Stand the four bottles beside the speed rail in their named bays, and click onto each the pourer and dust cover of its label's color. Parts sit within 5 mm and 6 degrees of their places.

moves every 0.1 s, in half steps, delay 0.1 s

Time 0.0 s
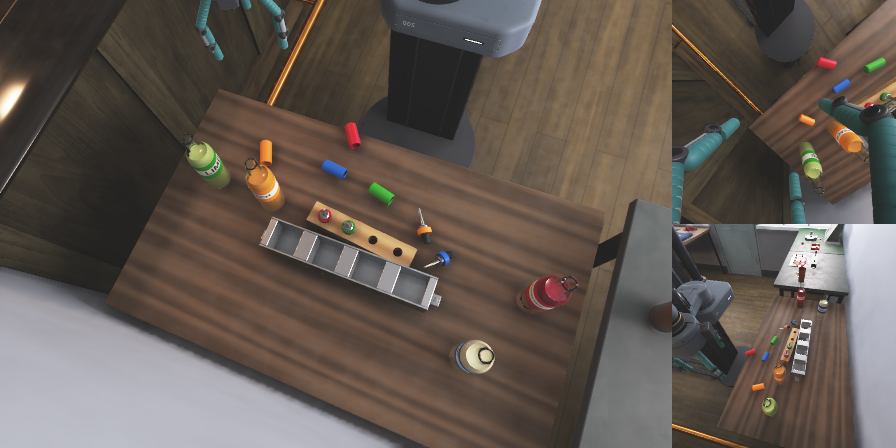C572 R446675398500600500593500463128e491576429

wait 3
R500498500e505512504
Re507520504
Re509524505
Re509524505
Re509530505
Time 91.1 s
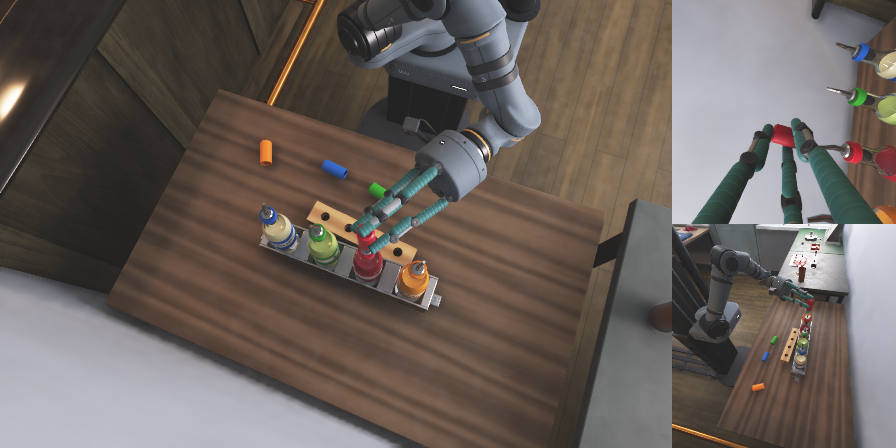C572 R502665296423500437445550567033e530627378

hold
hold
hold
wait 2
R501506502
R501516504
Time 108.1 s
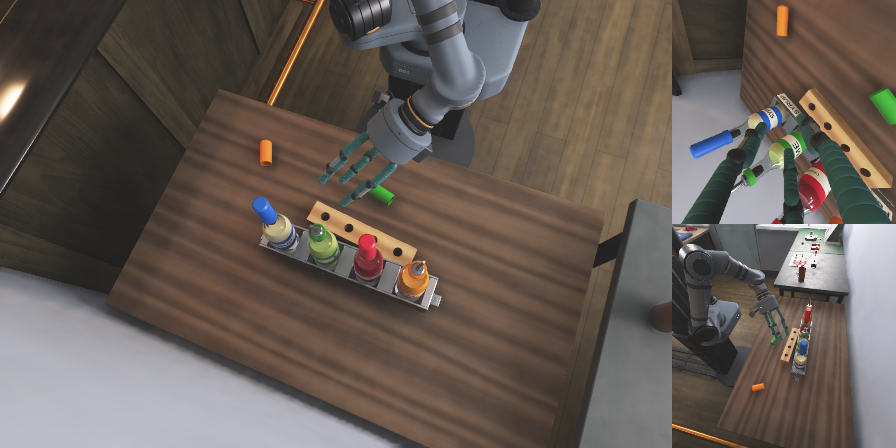C572 R489706333439575473542559569054e512619398

R538548526504528447500
R538548526506528447500
R538546526508530448500
R536546526511530451500
R536544526512530454500
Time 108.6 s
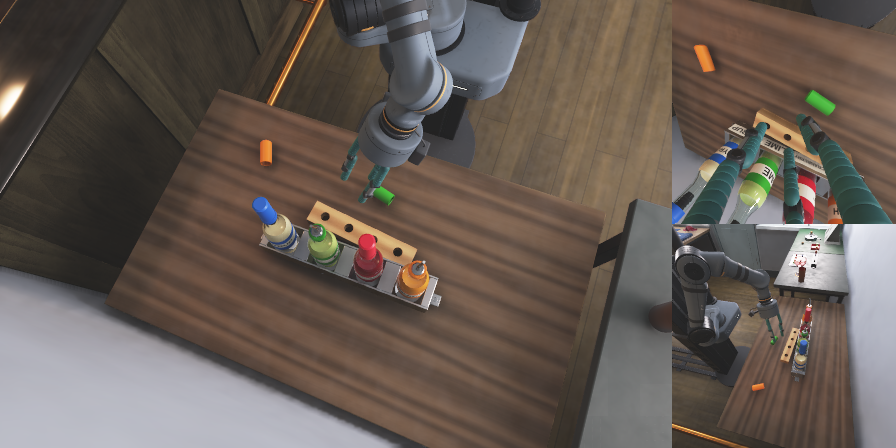C572 R500718340475596490579526555054e505619398

R531536522512526462500
R524528518509522469500
R517520514507514477500
R510512509504508487500
R505506504502504494500
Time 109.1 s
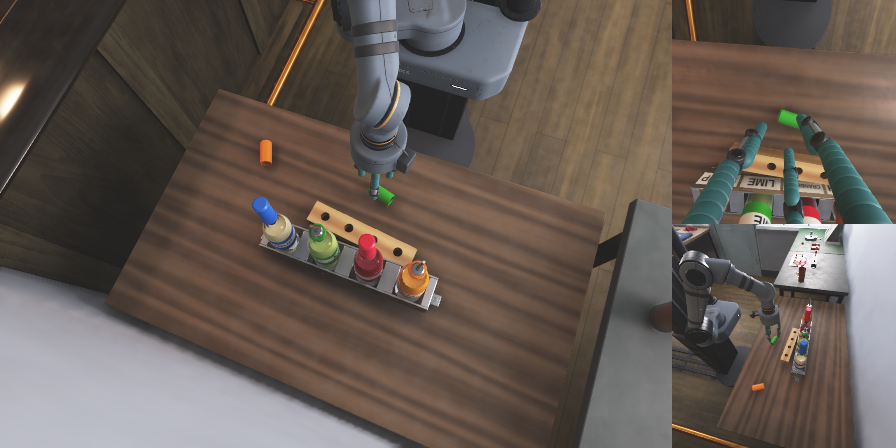C572 R506725344499600500591501540054e501621395

hold
hold
hold
hold
R502510501
R502522501
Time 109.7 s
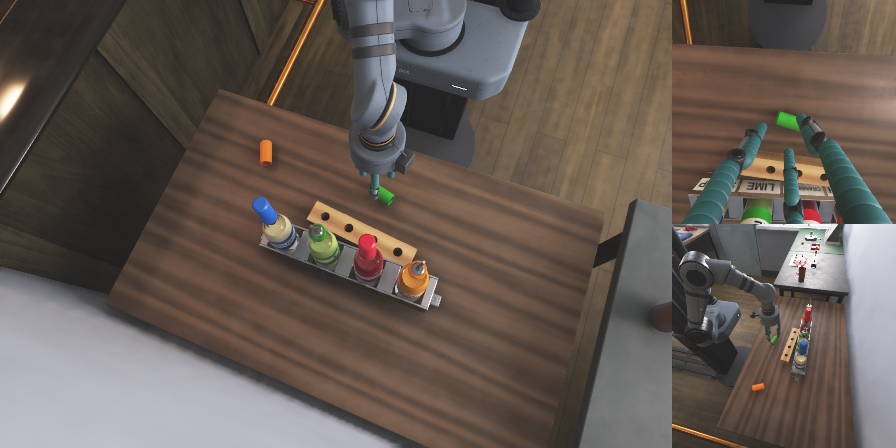C572 R506726344500600500592501540054e501621394

R502540501
R502552501e505526478
R502552501
R502546501
R501534498
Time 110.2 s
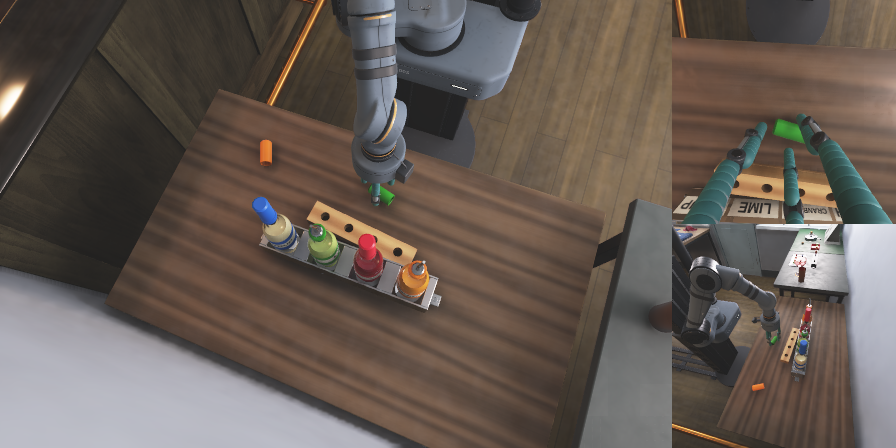C572 R506738344499600500592500540054e502627389

R500524500500500500468
R500510500
R500504500
hold
hold
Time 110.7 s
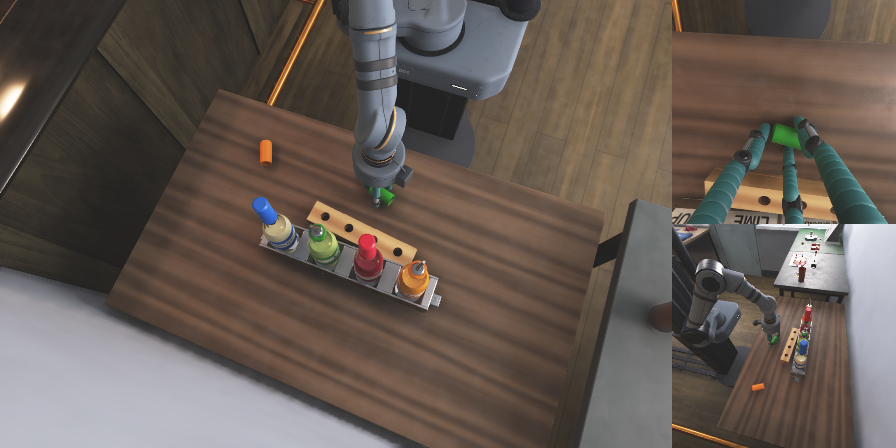C572 R506741344499600500592500540035e502628387

hold
hold
hold
R500494500
R500486500
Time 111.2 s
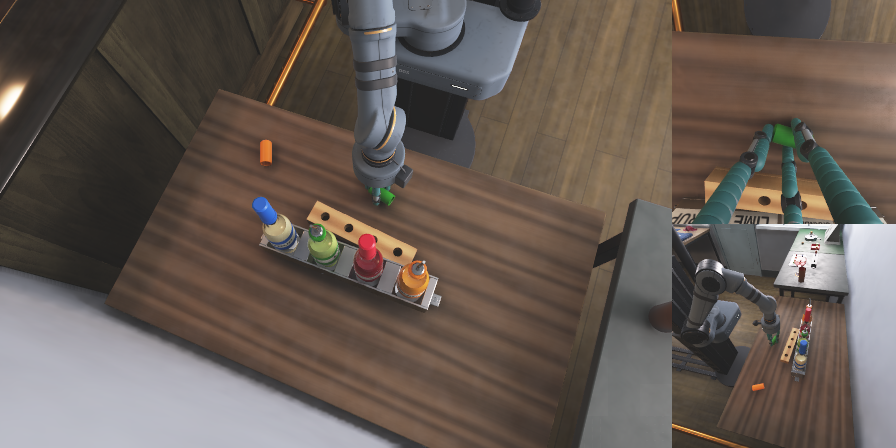C572 R506741344499600500592500540033e502628388

R499474496499496504500
R499460489495492509500
R500442481491484516500
R499428475487478523500
R497418468484472531500
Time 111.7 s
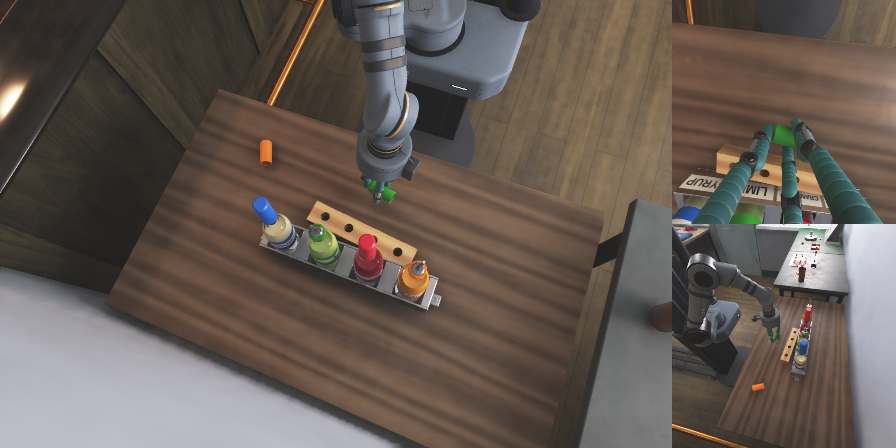C572 R506728340489599493586513550033e505622394

R497414461482468538500
R498410458483466543500
R499408456485466543500
R499406456486466546500
R499408456485468548500
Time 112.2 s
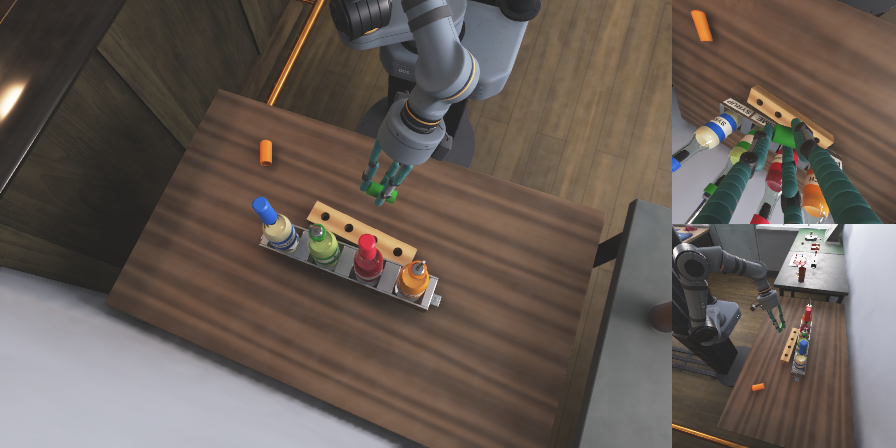C572 R506704329460587470556548567033e510618400

R499406456487470548500
R500408458491472550500
R500408458492474552500
R498410460494476555500e527508485
R487420460496478555500e525510487
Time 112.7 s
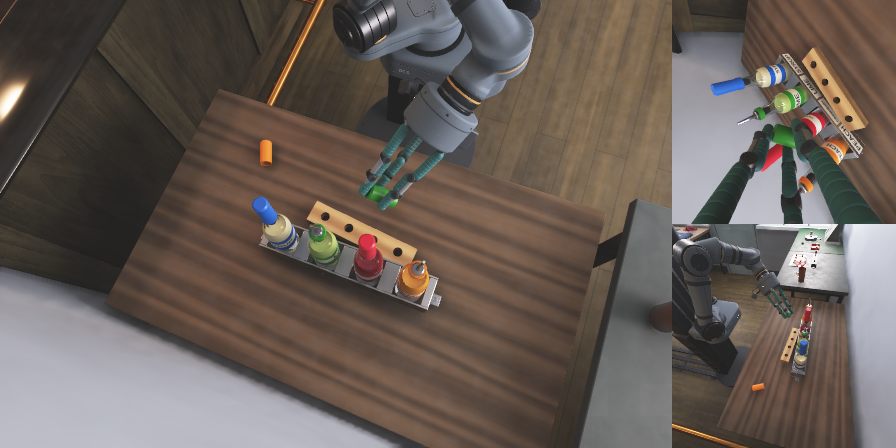C572 R505679318437560450510569571033e515617398

R474432463498482556500
R457446464498484556500
R444462466499486556500
R426478469499490556500
R419488471500492554500
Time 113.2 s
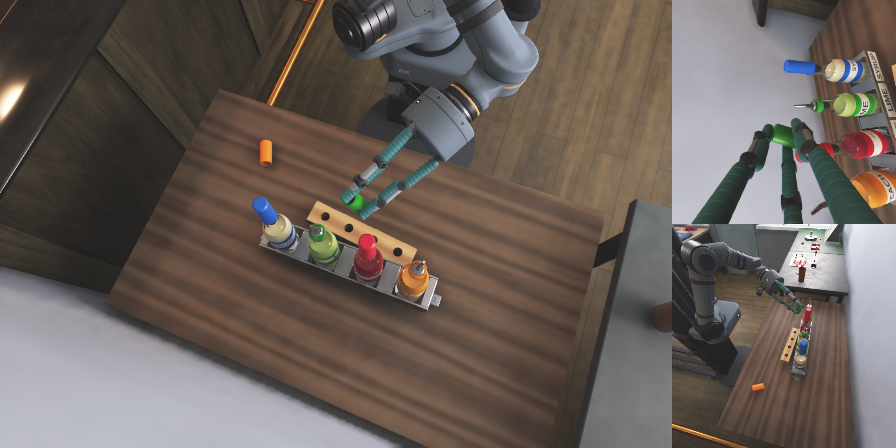C572 R493666309423523440466564569033e518620394

R428496476500492546500
R443498482501494536500
R459500490501498525500
R475500494502498515500
R489500496
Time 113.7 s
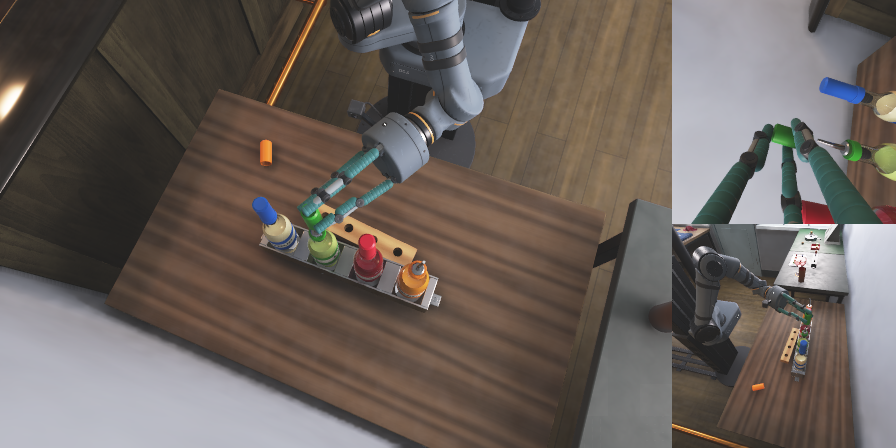C572 R479665305423500436445550567033e516624389

R496500501
hold
hold
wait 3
R502506501499500502500
R501514502
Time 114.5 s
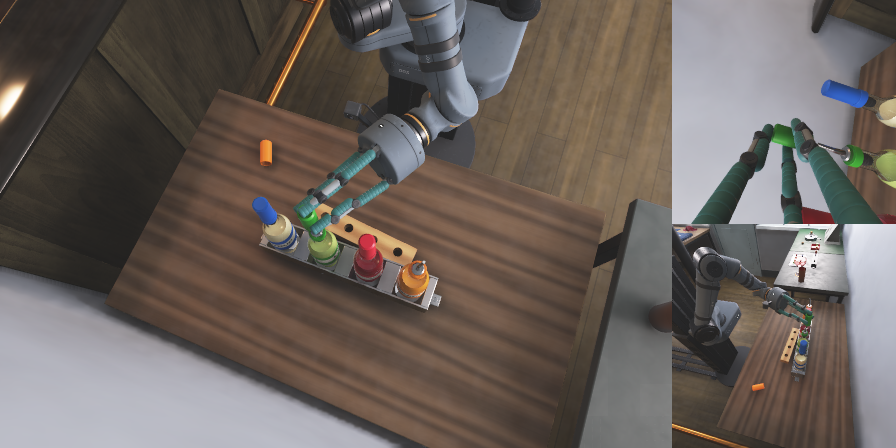C572 R479665305423500436445550567033e516624388

R503528503499500502500
R501542502
R501550502
R499550502
R500542500
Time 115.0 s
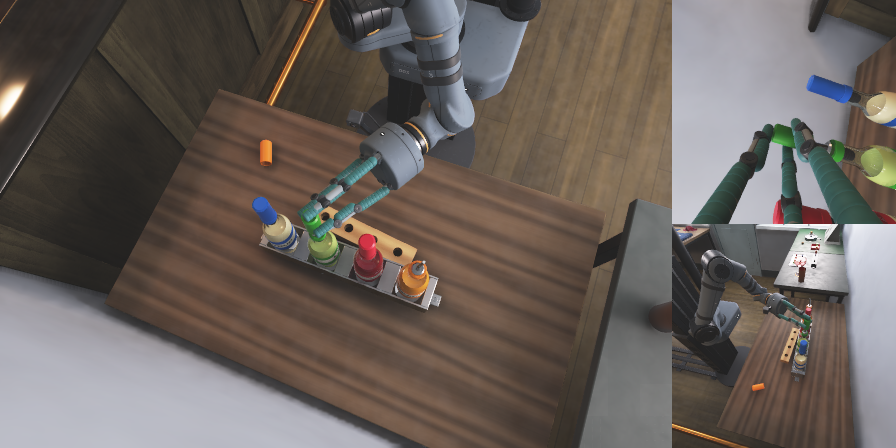C572 R479675305423498436444549567033e520629382

R498532499
R500526500502500499500
R500524500503500497500e503512497
R500524500506500495500e502510501
R499530498
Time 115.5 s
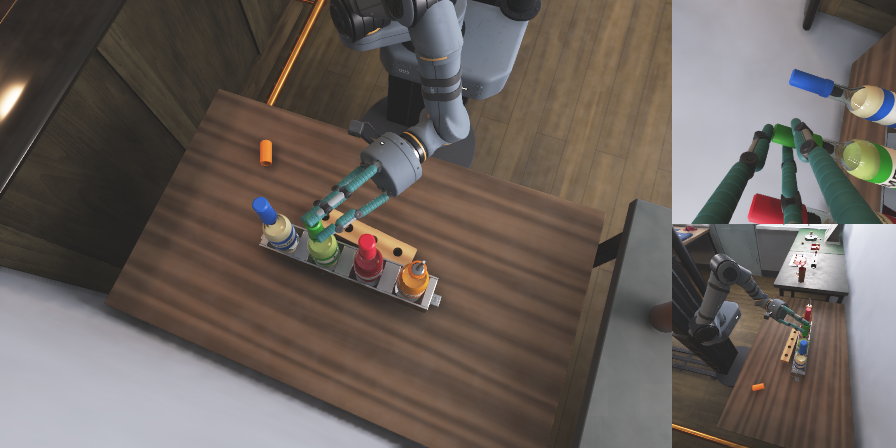C572 R479681306423497437444550566033e521632379

hold
R499530496510500495500
R499528498
hold
R499526498
R499518498507500496500
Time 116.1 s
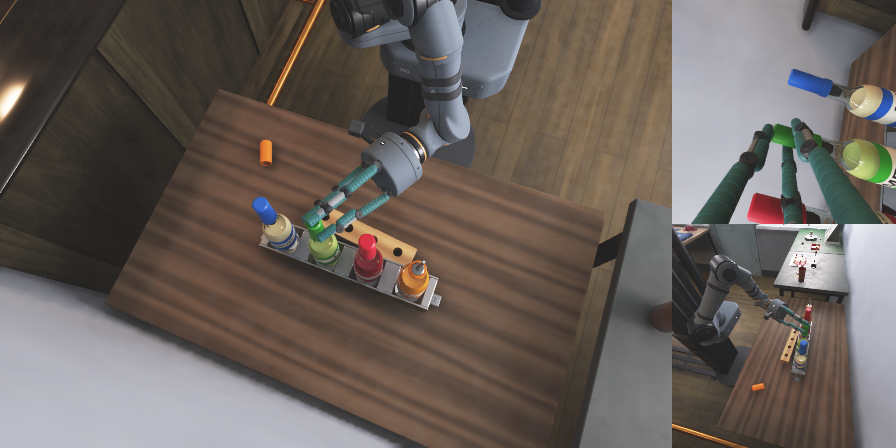C572 R479681306423498437444550566033e521633379

R499510498505500497500
R499500498504500499500
R499492498
R499490498502500501500
hold
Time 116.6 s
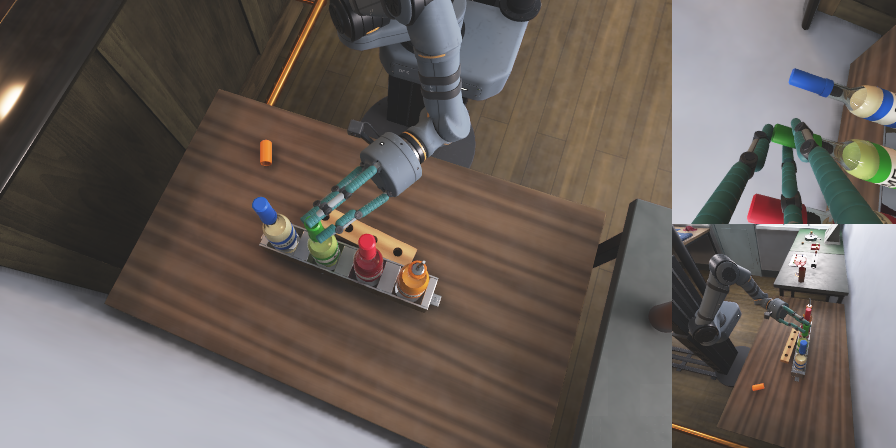C572 R479680305423499437444549567033e521631381

hold
hold
hold
R501502502
R501506502498500499521
R500506500
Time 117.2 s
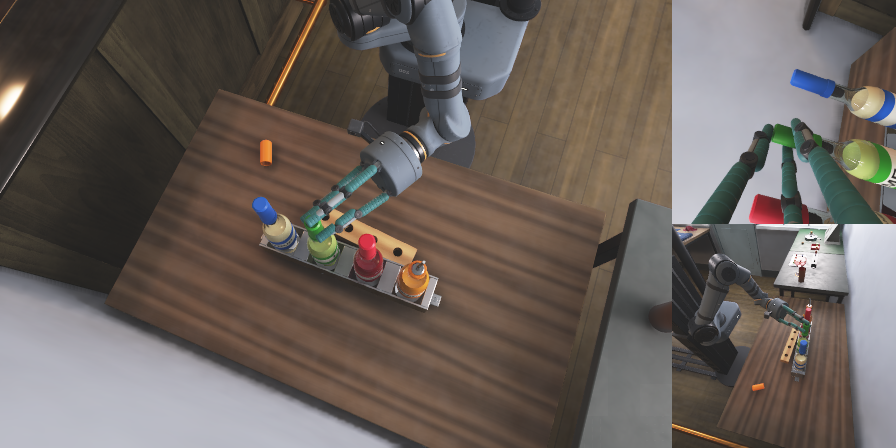C572 R479681305423499437444550567035e521631380

hold
hold
R500502500
hold
hold
